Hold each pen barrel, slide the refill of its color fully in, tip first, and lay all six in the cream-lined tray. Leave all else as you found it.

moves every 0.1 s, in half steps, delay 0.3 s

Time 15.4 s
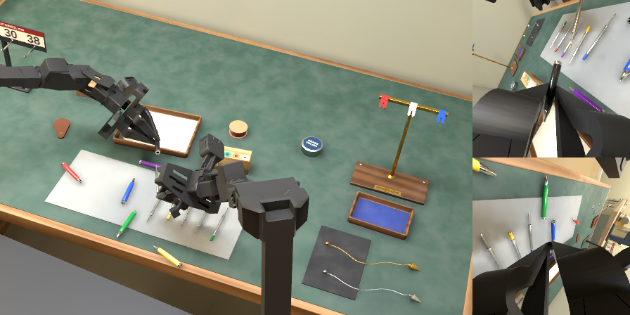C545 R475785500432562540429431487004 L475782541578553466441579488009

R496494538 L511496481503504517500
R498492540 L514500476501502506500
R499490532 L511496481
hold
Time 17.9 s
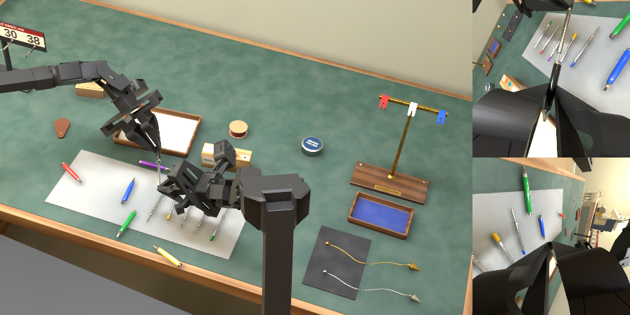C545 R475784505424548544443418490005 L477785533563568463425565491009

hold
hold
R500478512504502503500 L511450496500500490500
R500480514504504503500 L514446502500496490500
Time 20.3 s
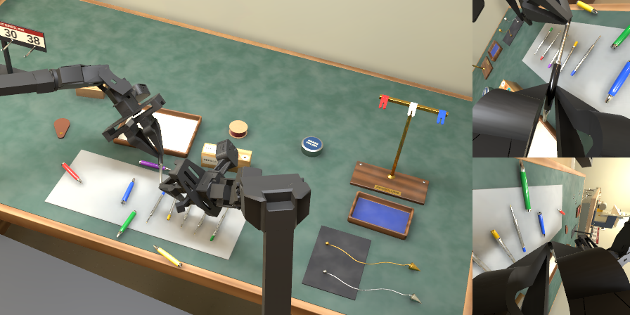C545 R476783506425548545444418493004 L478784530564567462425565489009

R508480515 L519452456
R504480513504504503500 L517450466501504492500
R504480513504504503500 L515450472501504492500
R504480513 L514448478
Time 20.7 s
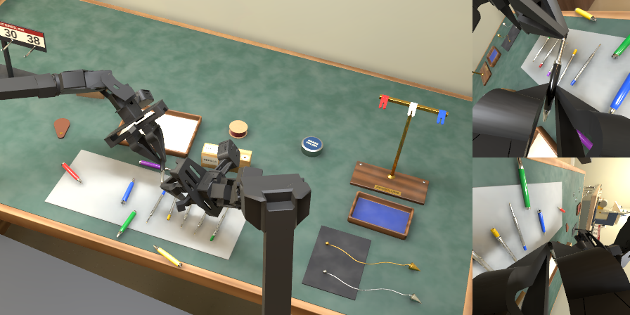C545 R477784507426548547444417496005 L480784524563566459425566491009

R502482512506504503500
L512450486
hold
hold
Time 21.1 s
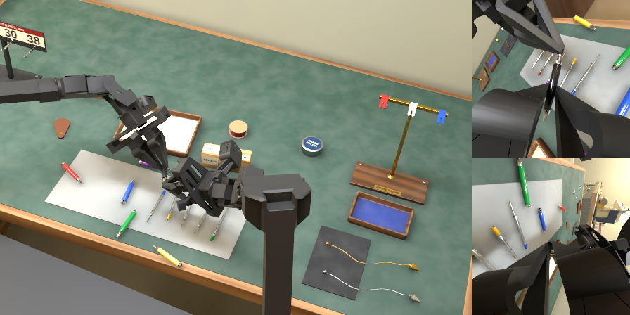C545 R477784507426548547444417497004 L481784521563566458425566491009

R503484509504502503513
hold
R503484509
hold
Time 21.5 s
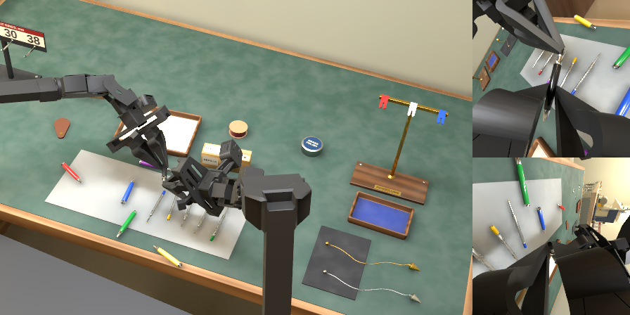C545 R477783508426547548444417496004 L481784521563566459425566491009

hold
hold
R501482506
R507470497504500501500
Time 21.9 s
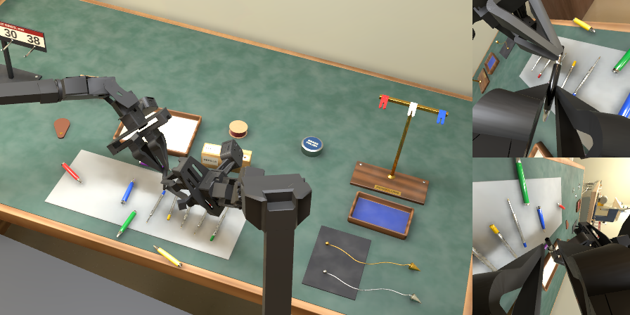C545 R478783508426547549445417497017 L481784519562566458425566492009

R516460486504498501500 L508448499
R532452477501496496500 L506424503504502488500
R544444475496496489500 L499406506506506489500
R546448477485494477500 L482418501507518497500
R546458481478494462516 L460440496505530507500
R545468485476498448500 L435454488503542517500
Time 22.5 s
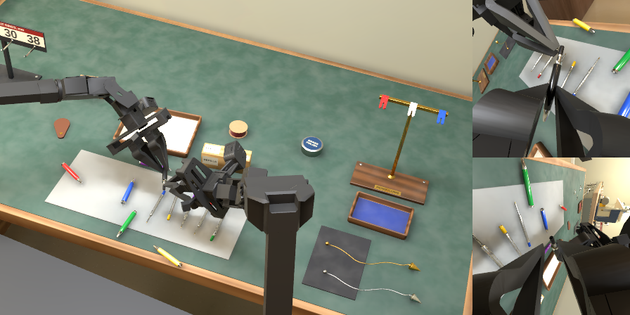C545 R481782505427551545443418500017 L481784519561566457424565492009

R546472491480502436500 L415468485504552525500
R546476491489508427500 L404480481508558530500
R548478491498512425500 L398492480509562532500
R551482488508516422500 L393494483511564532500
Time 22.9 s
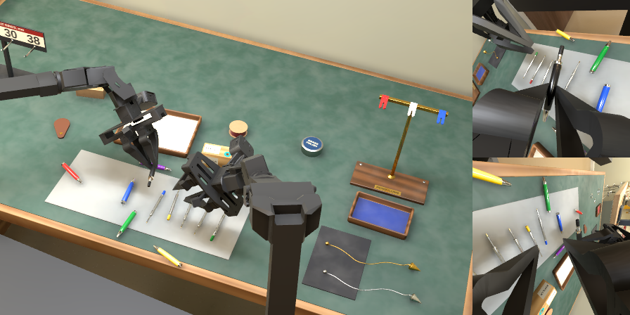C545 R489783500441574531426435515033 L472780517545572448419558509009

R551484488516516424500 L391496487513564532500
R547484485528514427500 L394496492517564531500
R543490482535510435500 L399496496520566529500
R537502484537504445500 L408490504524566528500
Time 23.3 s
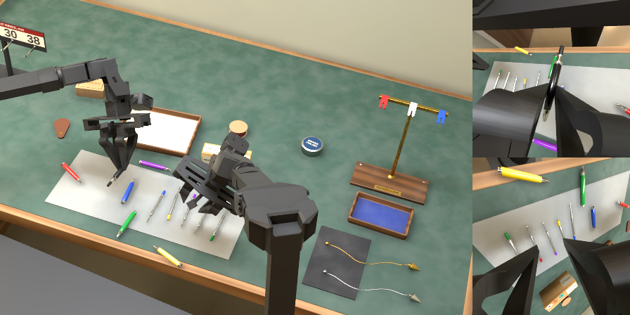C545 R497786496479593529408471527033 L455781514511580442417540539009

R531516485533500455500 L419484514527566524500
R520518489525496469500 L430470521529564521500
R509516493517494482500 L439462529532566515500
R503514496 L452478535528568513500
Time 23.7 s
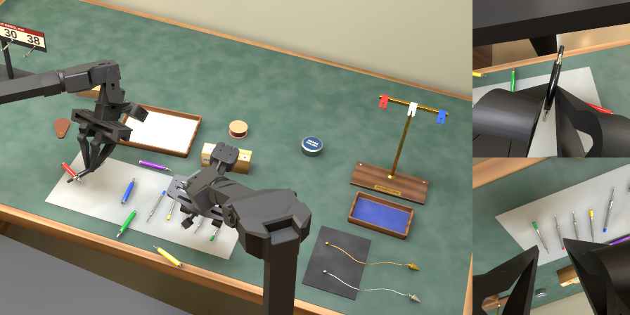C545 R504790492513589543406498533033 L440783514478585453432521570009

L463496541522572512500
L476496547517576507500
L490498551512580502500
L506498556508584499500
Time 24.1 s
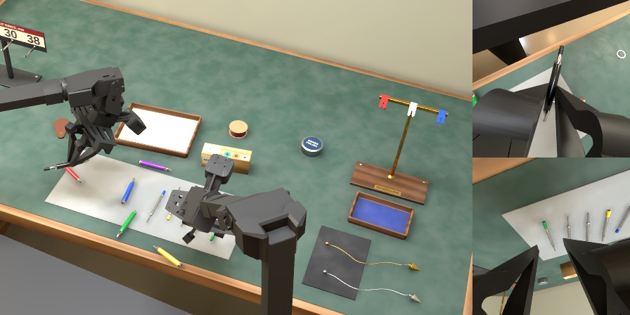C545 R506792492519585549405503531033 L431784519456587477461504592009

L520496556507584495500
L532494558505584495500
L542488557505584493500
L550474556509582491500
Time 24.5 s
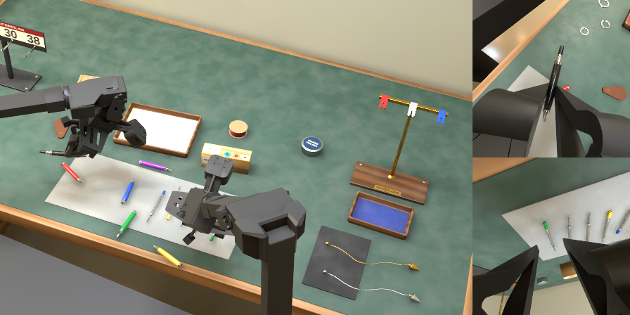C545 R506792492519585550405503531033 L429785528450586502506501600009

L558460556514580486500
L568462555519576481500
L580464555522574475500
L590454559525572469500
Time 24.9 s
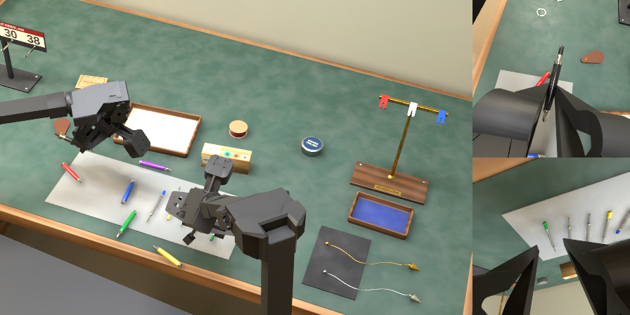C545 R506792492519585550405503531033 L435785536458587525549498587009

L598442560524570465500
L603436556522570461500
L605432553519570458500
L605432551515568456500
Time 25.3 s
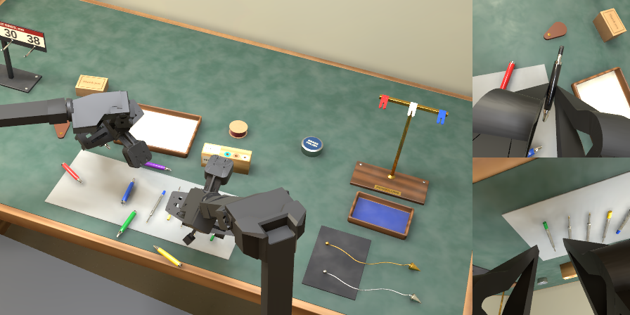C545 R506792491519585550405503531033 L447788545479586546579486560009

L604436549511568455500
L602454548506566459500
L600472548502566460500
L597474552500564462500
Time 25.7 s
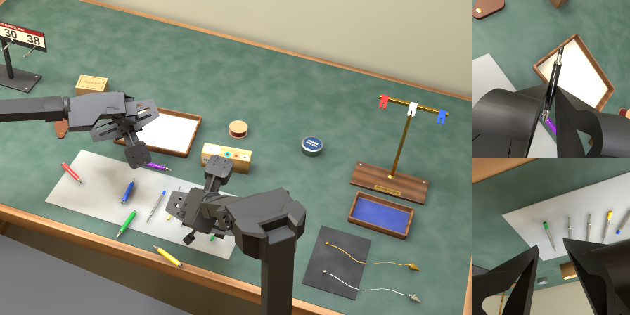C545 R506792491519585549405503531033 L462789552513584553592470525009

L591484553498558463500
L575498548499546469500
L557506539498534475500
L536510528
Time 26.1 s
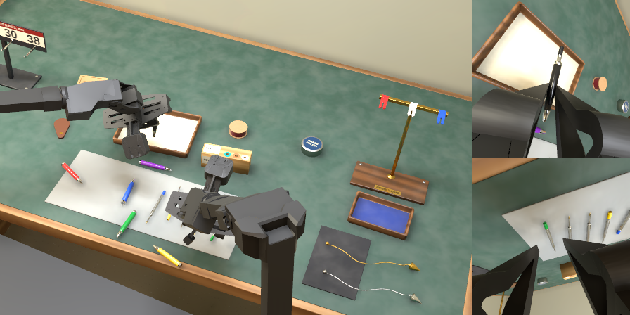C545 R506792491519585549405503531033 L476788559545579541588454491009

L519512519
L510502512
hold
L505484507
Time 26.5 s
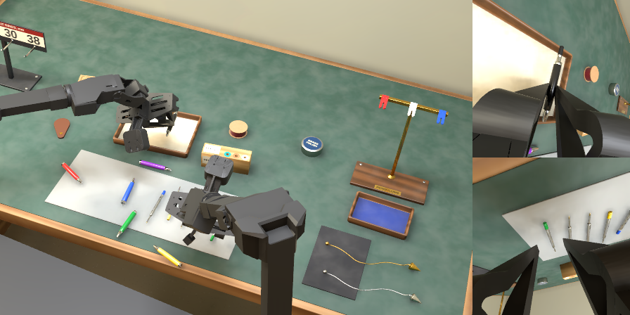C545 R506792491519585549405503531033 L482794563557576533582447480009

hold
R498500502500498500486 L503484505
R498506502 L506486501498500498500
R499514504500500498500 L509486497496502497500
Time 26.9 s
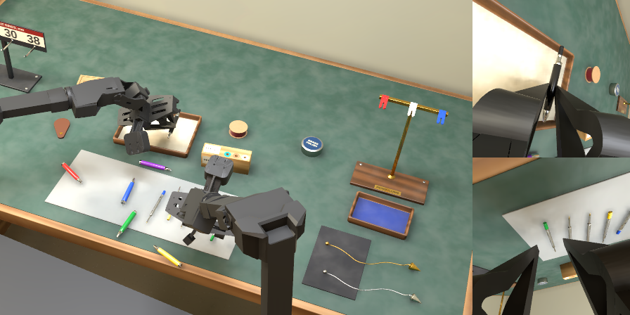C545 R506792491519585549405503531033 L483795564558575532582446479009

R501528504 L511494496494502497500
R502538502 L513496496494502497500
R500544500 L510500500495500495500
R502544498 L510502502
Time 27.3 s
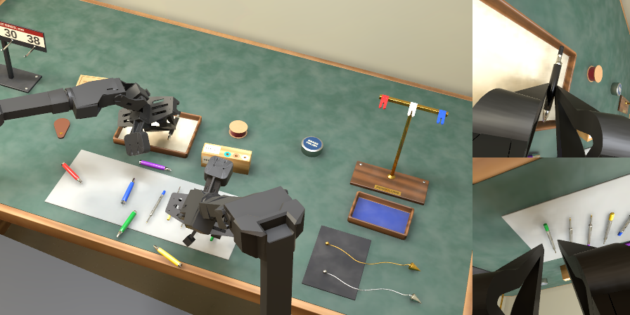C545 R506794492520585549405504531019 L483796563557576530582446480009

R502536498 L508500503499498496500
R502526500 L507498505499498496500
R502516500 L509480505501498494500
R502508500500500500500 L511466508501498492510
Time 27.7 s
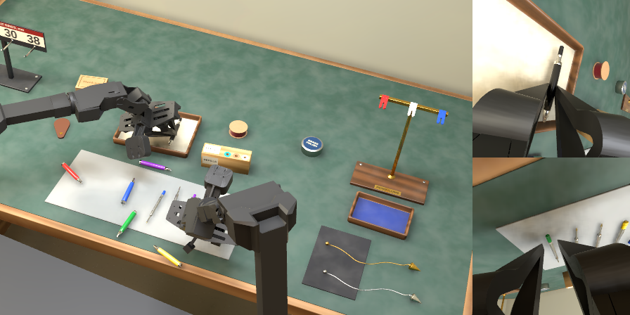C545 R506801492520585549405504531019 L484800562557577528582446481009

R502502502500500500500 L509462505501498492508
R499498506502500500480 L509464505
hold
R499496506
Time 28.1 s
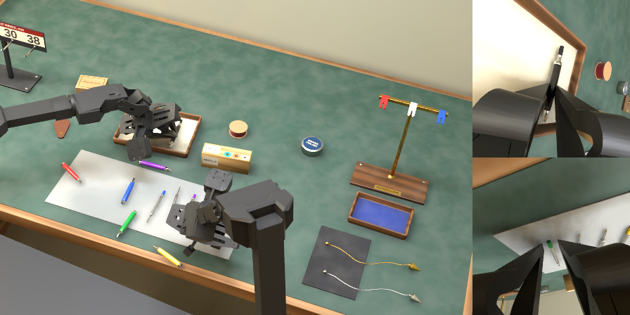C545 R506802492520584550405503531020 L484800562558577528582445482018

R497488506504498501507 L510456504503500492500
hold
R497488506
hold
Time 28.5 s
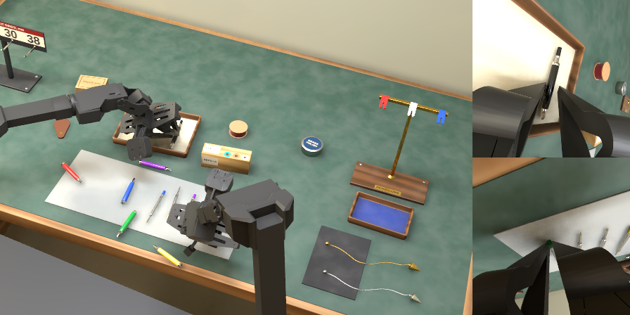C545 R506802492520584550405503532011 L484800562558577528582445482017

hold
hold
R495488505502500502488 L512420504505500491500
L512388502508502487500
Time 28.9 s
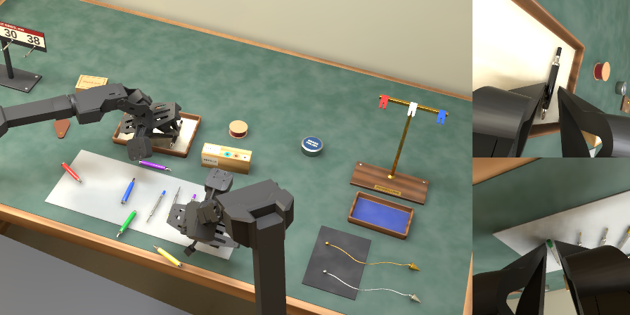C545 R506802492520584550405504531012 L484800562558577528582445482017

R495488505 L505372483509502491500
R495484505 L497362455513502496500
R493466509506500503500 L487362413516504500500
R490446511507500505500 L477374375521508509517
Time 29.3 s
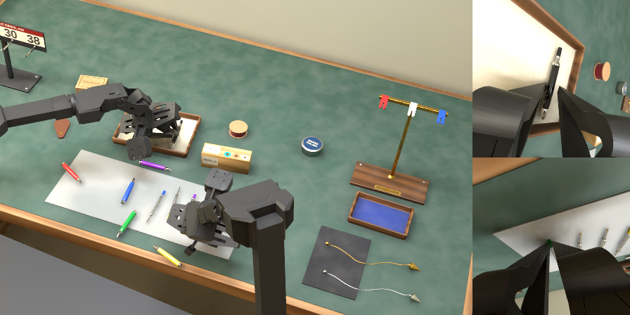C545 R506802492520584550405504531004 L483799562557578528582447482017

R489426506506496511500 L465394349524510516500
R486410502507490521500 L455410335525512522500
R484410501504486529500 L446424328524512526500
R482422501503482535500 L440430325522514528500
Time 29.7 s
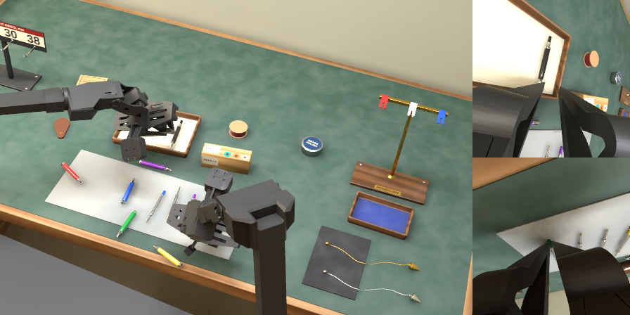C545 R506800491519585549405504530004 L479791546549581533587457477034

R482438497502482537500 L438430324522514528500
R485448494504484537500 L440436327520512529500
R489450494505486535500 L449460346516510527500
R490450498503488533500 L461488372512510524500
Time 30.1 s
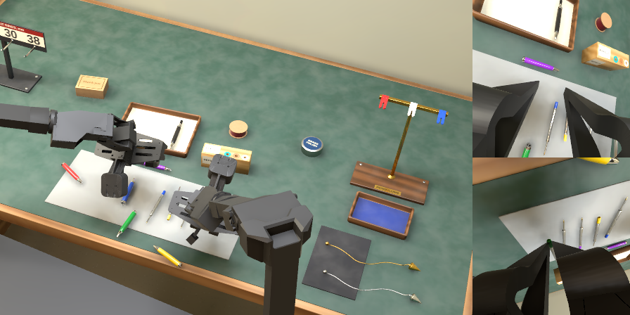C545 R503791490502588547402492519004 L470790519535585539592478467034

R490454496503488533500 L477500413510508514500
R491460493505488533500 L486510449507504507500
R491462493513490534500 L494514477504502503500
R491462495519490535500
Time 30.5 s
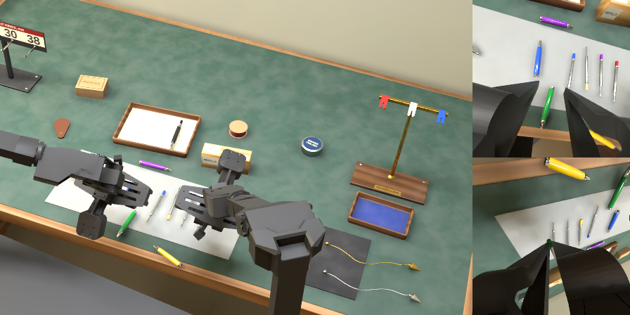C545 R502787489483588545403477509004 L462790498523587544592495461034

R485462490515484545500
R480460485509478556500
R479454491507478556500
R484450500509482548500
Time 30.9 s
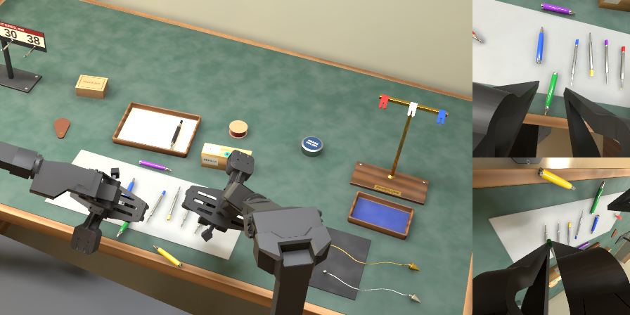C545 R500785487464582545408461498004 L461793495521587544592498460034

R491466505507490531500
hold
R499488506
hold
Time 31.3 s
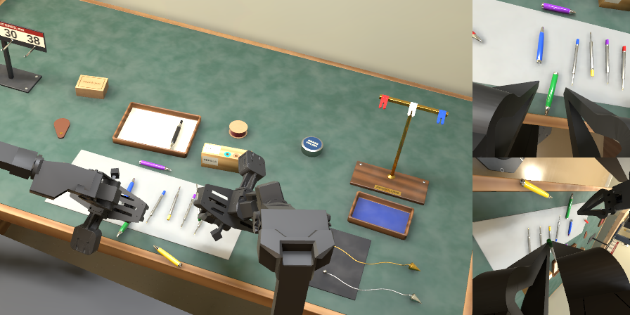C545 R497779485440568542422439486004 L461793495521587545592498460034

L504494499500500498492
L507502497
L509514495500502498500
L513524492501502496500
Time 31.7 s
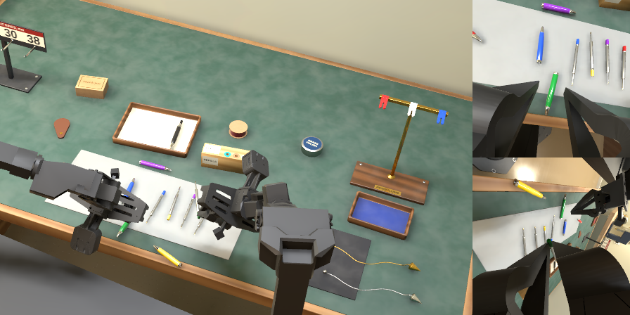C545 R497779485438566542424437485004 L461793495521587545592498460027

L518530489503504494500
L518530489
L518524491503504492500
L515516494
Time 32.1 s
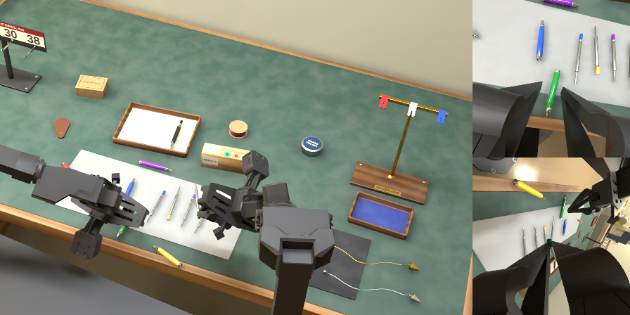C545 R497779485438566542424437485004 L461798495521587545592499460026

L513508496
hold
hold
L507488497
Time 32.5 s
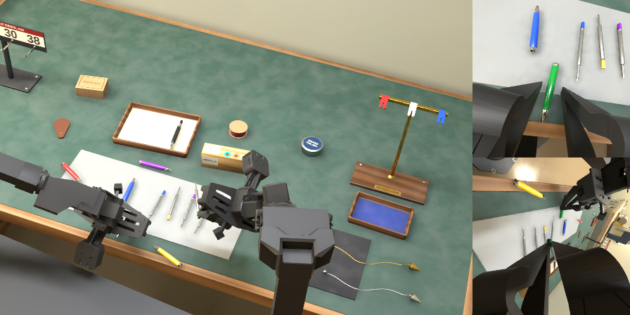C545 R497779485438566542424437485004 L463803494523586545591497459026

L509480497499500494474
L509478497
hold
L509478497
hold
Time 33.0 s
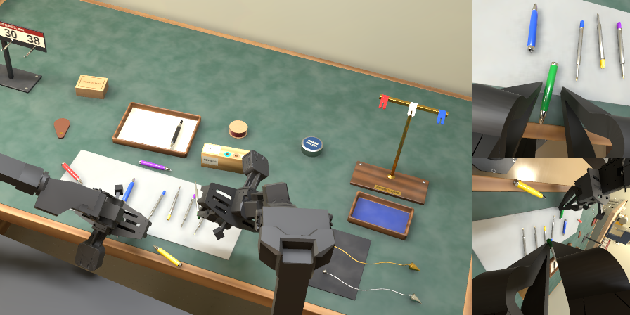C545 R497779485438566542424437485004 L463803494523586546591497459010

hold
L509474497
L510452498499500492500
L514426498498500490500
L514404502492492487500
L515384506483482481500
L519374519470464471500
L524380530455444465500
L524396538444426459500
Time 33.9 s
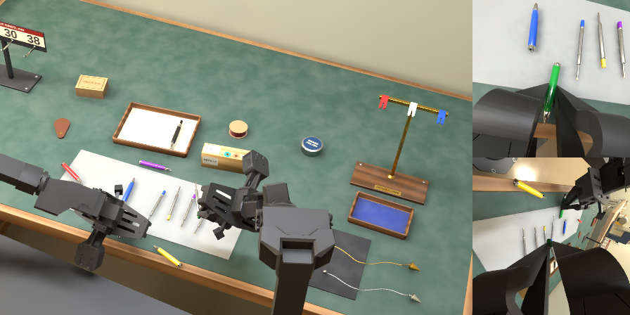C545 R497779485438566542424437485004 L462802494522587545592497460009

L527408545434416457500
L527414545430410459500
R497494504 L531414545430408459500
R482502497500500500500 L533412546429406463500
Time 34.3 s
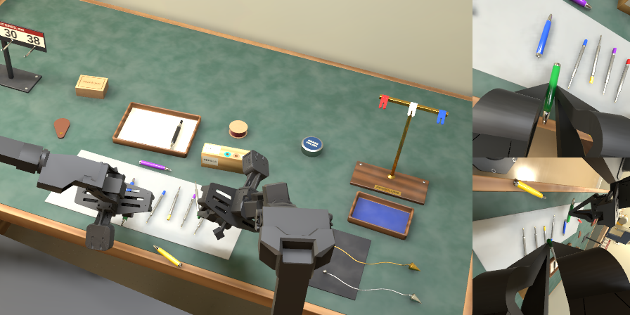C545 R497779485438566542424437485004 L463794497521593531598480492009

R463508490498500500500 L535416546428406467500
R429514485 L529440547429404475500
R405518483 L521470548428404483500
R399514500 L519480547427406487500
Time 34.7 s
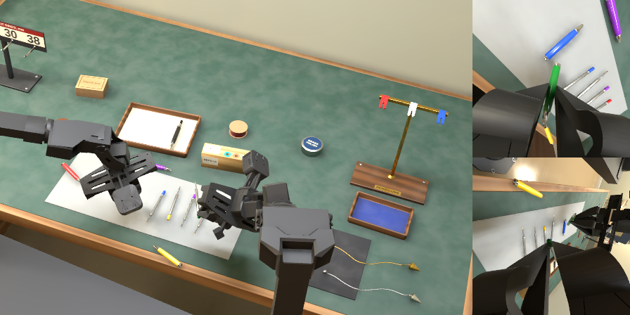C545 R496779485437566542424437485004 L465792504525597507583475550009

R408510518502500500500 L519480547425406490500
R433504538 L517482547424408494500
R457500552504500503500 L517478547421408498500
R478498549 L517476547421410500500
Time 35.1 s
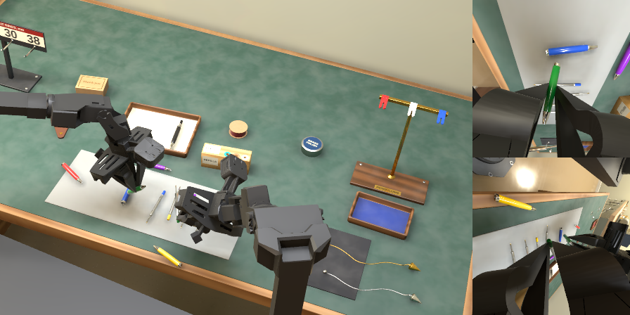C545 R483782483438567541424437486004 L468789510535592485544498590009

R490494541 L517474549419412500500
L517474549419414502500
L516474551417416503500
L517474549414418507500
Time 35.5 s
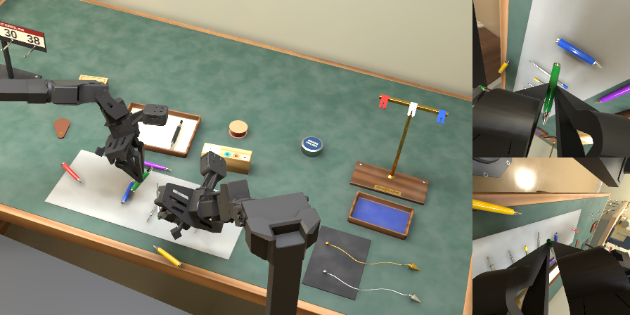C545 R477783489438566541424437486004 L470787517547582468496539592009

L519472549412420507500
L519472547414424507500
L520474542420432506500
L521482521435446504500
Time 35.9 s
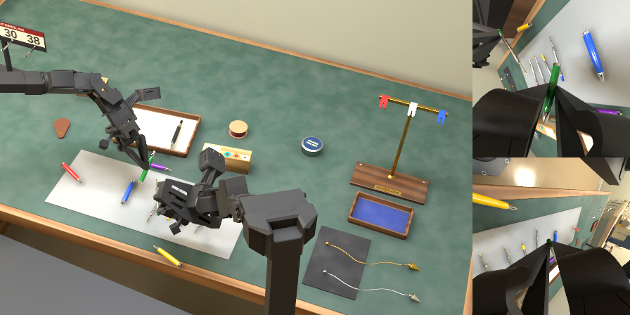C545 R476783490438566541424437486004 L472785523562567459459573555009

L522488501451460502500
L520494487469476501500
L518496478
R498490510
